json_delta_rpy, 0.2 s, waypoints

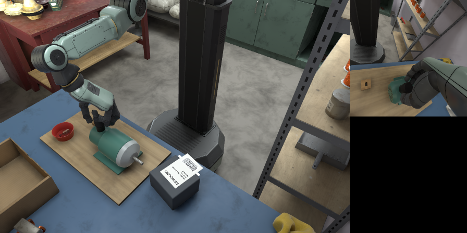R 675 166 152, 15 -14 -98, -71 67 -21, 37, tips 19 28 149, 31 84 150, 9 84 150, -13 48 80. Base. Camera 976 764 771, -54 -47 -70, -66 75 0

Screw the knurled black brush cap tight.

{"arm": {"position": {"x": -0.5, "y": 0.0, "z": 0.9}, "rotation": {"roll": 0.0, "pitch": 0.0, "yaw": 6.5}, "thumb": {"thumb_x": -0.1, "thumb_y": 0.1, "thumb_z": 0.0}, "index": {"index_x": -0.1, "index_y": -0.4, "index_z": -0.1}, "ring": {"ring_x": 0.0, "ring_y": 0.0, "ring_z": 0.1}}}
